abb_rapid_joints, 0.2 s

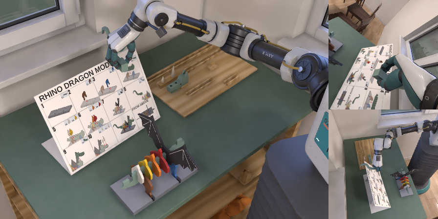R joints 28 70 93 73 -79 -15, 477 -557 314, 4 -13 -99, 97 26 1, 19, tips 15 27 124, 23 62 125, 7 61 125, -10 43 56, -22 42 51. Torso joints 377. Base. Camera 675 510 1152, -23 -68 -70, -96 29 3
MoveAbsJ [27.9,70.1,92.8,72.6,-79.5,-14.5], vmax, fine, tool0;
g_MoveTo 19.0;
Set_thumb [15.3,27.5,124.3];
Set_index [23.3,61.6,125.3];
Set_middle [7.0,61.3,125.3];
Set_ring [-10.0,43.5,55.7];
Set_little [-22.1,41.5,50.5];
Set_torso [377.0];
Set_base [0.0,0.0,0.0];

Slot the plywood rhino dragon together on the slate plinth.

MoveAbsJ [27.7,70.2,92.9,72.7,-79.3,-14.5], vmax, fine, tool0;
g_MoveTo 4.4;
Set_thumb [16.9,44.3,119.2];
Set_index [22.3,53.0,122.2];
Set_middle [6.2,52.3,121.3];
Set_ring [-10.2,43.7,55.6];
Set_little [-21.6,41.5,50.9];
Set_base [0.0,0.0,6.7];
